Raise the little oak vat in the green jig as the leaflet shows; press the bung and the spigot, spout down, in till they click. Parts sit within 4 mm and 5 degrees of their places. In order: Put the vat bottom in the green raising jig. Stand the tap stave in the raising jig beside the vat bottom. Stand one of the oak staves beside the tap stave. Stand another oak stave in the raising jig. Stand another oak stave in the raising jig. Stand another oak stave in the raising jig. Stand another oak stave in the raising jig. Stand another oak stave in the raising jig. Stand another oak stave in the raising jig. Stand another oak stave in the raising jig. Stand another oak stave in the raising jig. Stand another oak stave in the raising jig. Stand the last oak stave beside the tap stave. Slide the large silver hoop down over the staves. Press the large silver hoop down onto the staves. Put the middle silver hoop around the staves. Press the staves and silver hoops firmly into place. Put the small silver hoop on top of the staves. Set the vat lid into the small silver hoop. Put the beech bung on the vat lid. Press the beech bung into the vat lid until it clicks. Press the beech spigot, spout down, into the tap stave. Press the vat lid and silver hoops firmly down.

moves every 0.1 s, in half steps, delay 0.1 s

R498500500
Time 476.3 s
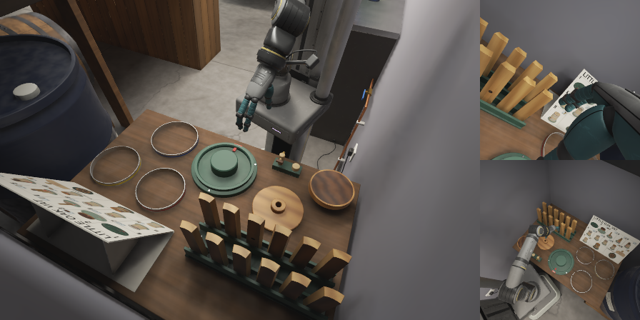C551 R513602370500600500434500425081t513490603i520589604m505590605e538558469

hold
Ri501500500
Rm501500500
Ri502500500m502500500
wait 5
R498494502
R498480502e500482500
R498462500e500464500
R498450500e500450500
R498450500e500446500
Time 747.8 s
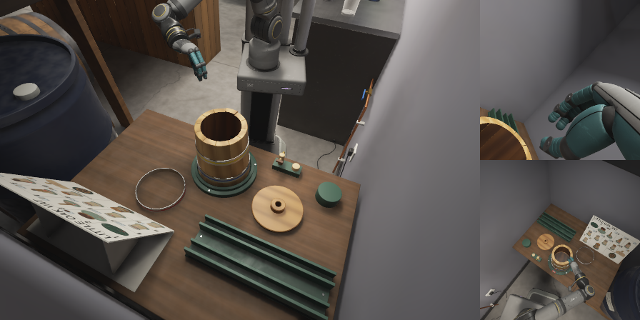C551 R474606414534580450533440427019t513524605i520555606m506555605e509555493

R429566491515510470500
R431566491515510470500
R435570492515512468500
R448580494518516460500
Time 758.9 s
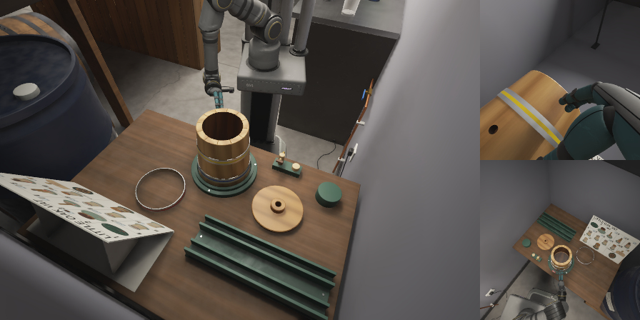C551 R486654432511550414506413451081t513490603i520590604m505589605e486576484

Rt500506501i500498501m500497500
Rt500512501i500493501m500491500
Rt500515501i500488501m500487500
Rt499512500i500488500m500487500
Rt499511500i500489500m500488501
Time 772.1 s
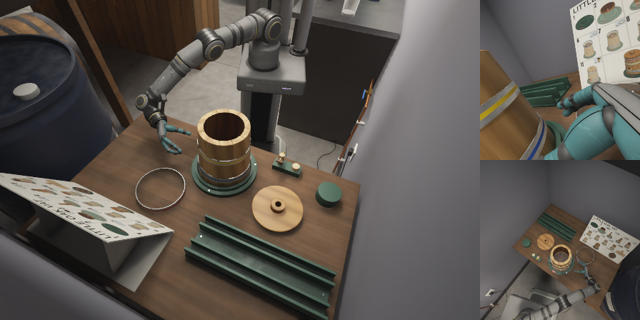C551 R455666407592531474473500404080t513493604i519585606m505584606e477614476

hold
R502482500495498507500t500510501i501497500m500492500
R502450500486494522500t500512501i501491500m500488500
R502414500475490541500t500513501i501491500m500488500
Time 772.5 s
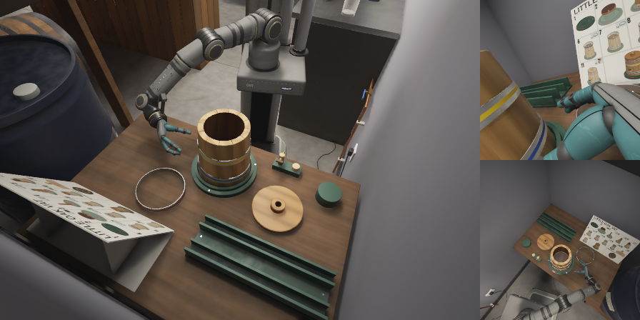C551 R455665407591532474473498404077t513495604i520583606m505584605e477614476

R502386500469488554500t500512500m500488500
R504372501464486559500t500512500i500494499m500488500
R506366501462486563500t500512500i500491499m500488500
R506364501462484563500t500512500i500490500m500488500
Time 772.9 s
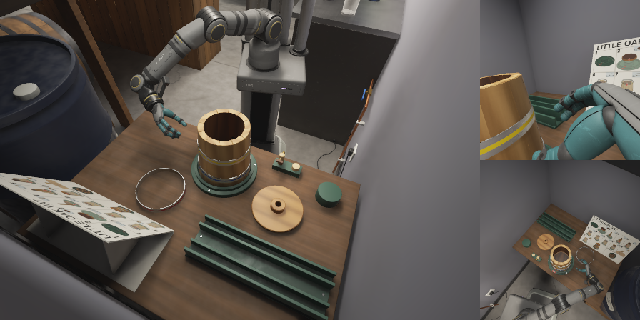C551 R455647407580553472484474405049t513510605i520573606m505569605e480597476

R506364501462484563500t500510500i500489500m500488500
R515370504462484561500t500509500i500488500m500495500
R531378511464486559500t500503500i500494500m500495500
R552394518467488552500t500503500i500494500
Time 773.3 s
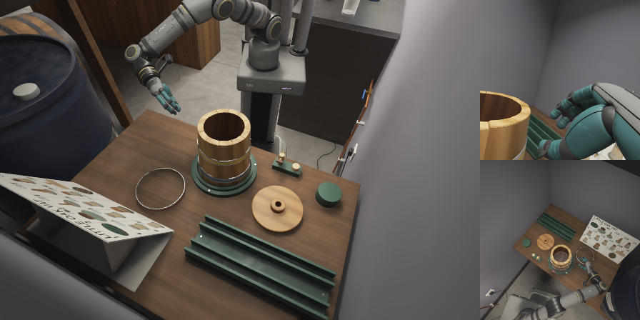C551 R456626407559572464506451413025t513521605i520559606m505558605e487580479

R575410524473488544500t500503499i500498499m500497499
R589424528476490539500t500510497i499495498m500495498
R594432531478490537500t500501500i500498500m500499500
R592438531481490533500t500506498i499496499m500497499
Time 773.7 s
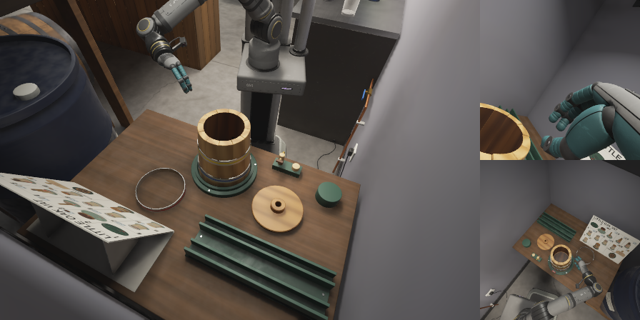C551 R469610411539579453527441424014t513527603i520554604m505553604e504560488

R585444528483490530500t501511497i499494499m500495499
R564458520486492522500t500497501i500501501m500502501
R537474512
R515490504i501504501
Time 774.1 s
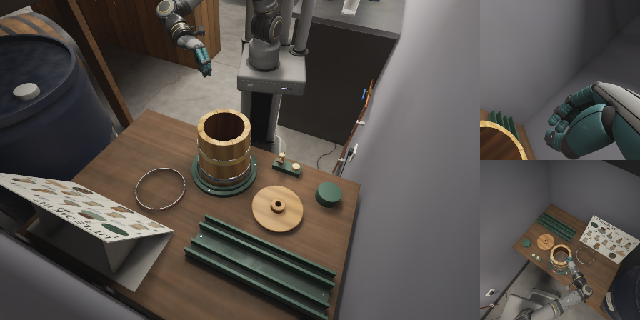C551 R481602415530580448539440430013t513528604i519553605m505553605e514552497

hold
R500500498
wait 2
R500498498498500500500
R503492492494500501500
